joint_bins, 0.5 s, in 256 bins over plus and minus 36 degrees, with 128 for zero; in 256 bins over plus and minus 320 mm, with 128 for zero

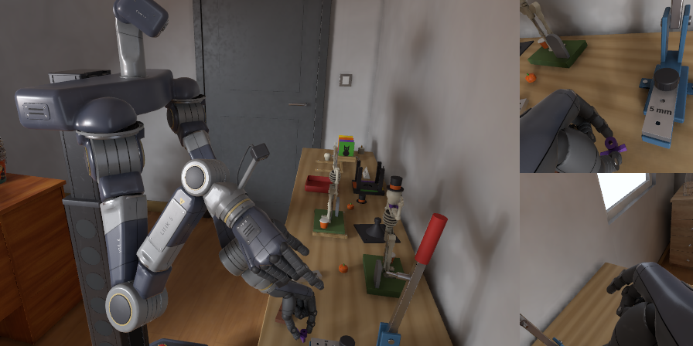R joints 51 32 -36 127 2 -95 84, 497 -348 296, 74 22 -64, 28 -96 0, 52, tips 15 1 124, 15 92 125, 6 43 74, -10 41 66, -21 39 60. L joints -50 52 -26 39 -21 -83 117, 494 -224 39, 23 -26 -94, -76 -65 0, 9, tips 15 -28 124, 16 -61 125, 6 -44 72, -10 -40 64, -22 -39 57. Torso joints 600. Base. Camera 493 -859 648, -15 93 -35, 99 16 1

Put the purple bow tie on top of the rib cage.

128 128 128 128 127 127 128 137 128 128 128 128 128 128 128 128 128 128 128 128 128 128 128 141 116 127 159 127 119 112 15 128 128 128 128 128 128 128 128 128 128 128 128 128 128 128 128 128 128 128
